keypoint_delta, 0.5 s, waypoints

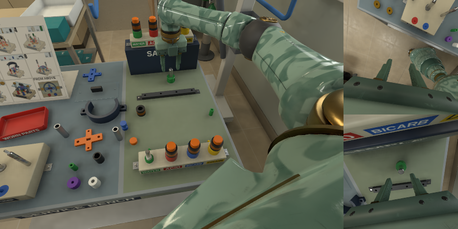R -5 420 576, 0 100 -1, 97 1 22, 49. L -491 275 -47, 0 100 0, 95 0 32, 47. Base. Head -39 52. Camera 1357, 0 79 61, 100 0 0

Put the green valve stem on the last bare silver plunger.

R501501514499501508501501499 L500500500 B500500500
